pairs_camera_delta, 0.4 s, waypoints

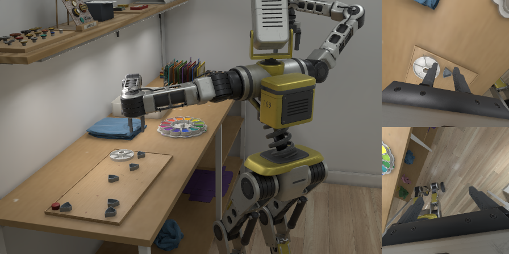R 434 -355 2098, 2 93 36, 88 -18 43, 110. L -225 9 1933, 3 93 36, 100 0 -7, 38. Base. Camera 1588, -2 -93 -36

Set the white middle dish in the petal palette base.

R: position x=+0 y=+0 z=+0 | L: position x=-59 y=+44 z=-43 rotation rx=-0.8 ry=-16.7 rz=-6.1 | base forward=+0 left=+0 turn_left=+0.0
